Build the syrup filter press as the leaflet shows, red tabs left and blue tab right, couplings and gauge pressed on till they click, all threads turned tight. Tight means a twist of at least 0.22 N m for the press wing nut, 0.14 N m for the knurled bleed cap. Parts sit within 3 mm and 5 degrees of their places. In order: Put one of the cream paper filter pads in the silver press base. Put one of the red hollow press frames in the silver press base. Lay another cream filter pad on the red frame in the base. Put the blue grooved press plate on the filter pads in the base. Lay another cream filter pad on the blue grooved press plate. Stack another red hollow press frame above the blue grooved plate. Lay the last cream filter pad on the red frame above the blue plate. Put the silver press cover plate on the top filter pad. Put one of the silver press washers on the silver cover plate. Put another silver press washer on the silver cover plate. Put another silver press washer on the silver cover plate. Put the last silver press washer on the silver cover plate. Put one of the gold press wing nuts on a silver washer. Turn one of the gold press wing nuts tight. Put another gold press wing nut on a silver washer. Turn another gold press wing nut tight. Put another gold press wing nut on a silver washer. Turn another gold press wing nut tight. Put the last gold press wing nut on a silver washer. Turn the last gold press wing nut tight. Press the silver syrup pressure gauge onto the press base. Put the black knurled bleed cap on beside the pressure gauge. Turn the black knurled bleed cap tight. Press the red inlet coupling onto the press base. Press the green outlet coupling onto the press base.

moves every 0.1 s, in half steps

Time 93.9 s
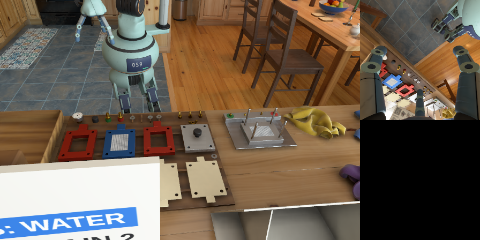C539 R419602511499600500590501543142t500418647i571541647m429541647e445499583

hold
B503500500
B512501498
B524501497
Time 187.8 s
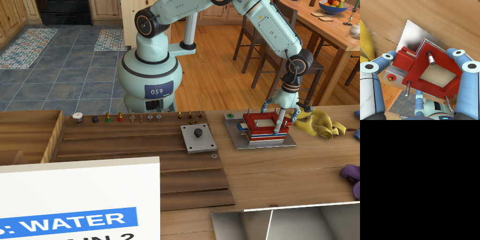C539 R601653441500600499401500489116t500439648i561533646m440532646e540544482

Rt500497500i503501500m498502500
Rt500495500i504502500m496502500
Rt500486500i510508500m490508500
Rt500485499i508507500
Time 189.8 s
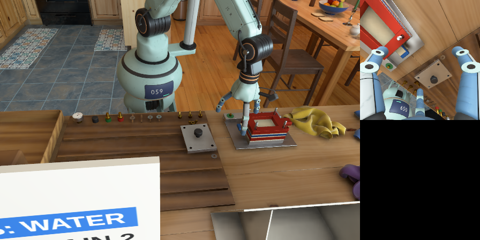C539 R554636424501600500414500450142t500421647i568540646m432540647e512522480

R384510459499472502500
R384514459500472503500
R383516458499470502500
R384516459500470500500
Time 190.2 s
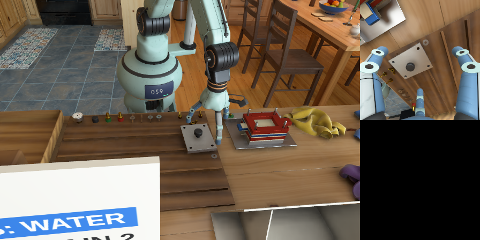C539 R528639415501600500427500432142t500421647i568540646m432540647e502520476

R387516458500472500500
R384518459499472502500
R386516460499472502500
R387516458499470502500
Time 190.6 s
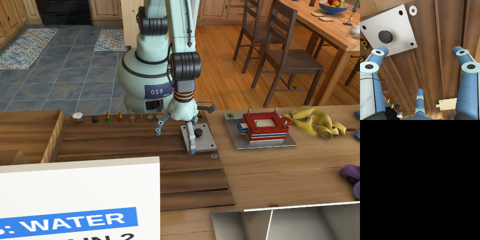C539 R503643406501600500443501418142t500421647i568540646m432540647e492522471

R383516458499470502500
R383518458499472502500
R383516458499472502500
R384516459499470502500
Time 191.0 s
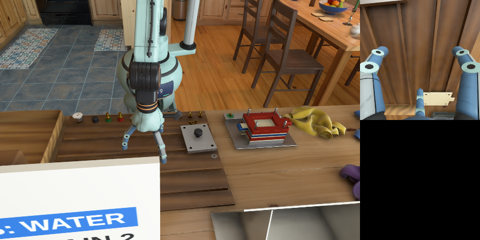C539 R477646397501600500462501407142t500421647i568540646m432540647e481526464

R384516459499470502500
R385518457499470502500
R385518457499472502500
R385516457499472502500
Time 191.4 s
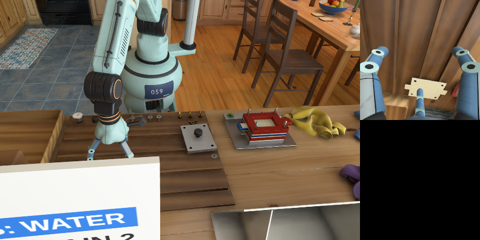C539 R452650388501600501484501401142t500421647i568540646m432540647e468535457

R383516458499470502500
R384518459499472502500
R396516463497474500500
R412514469497478500500
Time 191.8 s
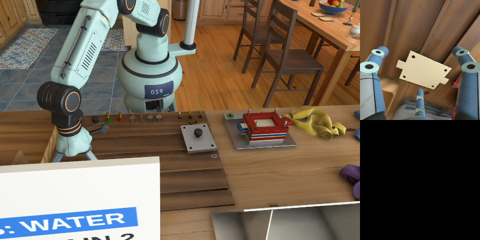C539 R428653380501600500505500400142t500421647i568540646m432540647e455547451

R435510478499484502500
R457506484499490502500
R479502492499494502500
hold
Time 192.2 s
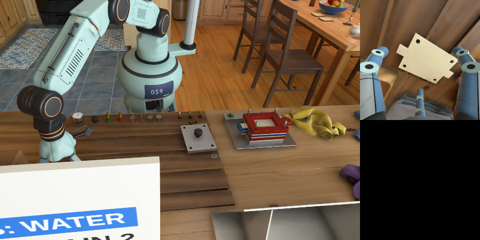C539 R420654377500600500512500401142t500421647i568540646m432540647e449554449

hold
hold
R501516498500502500500
R500532500
